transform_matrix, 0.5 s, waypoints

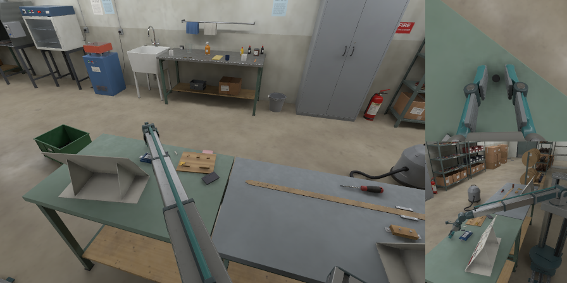R 1026 -591 870, 50 -29 -82, -50 -86 0, 25. Base. Camera 6 99 1716, 47 -66 -58, -81 -58 0
matrix: 0.707 -0.502 0.497 1.026 -0.408 -0.865 -0.293 -0.591 0.577 0.004 -0.817 0.870; gripper: 0.025
base: 0.000 0.000 0.000

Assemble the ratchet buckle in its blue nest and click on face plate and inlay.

gripper: 0.008
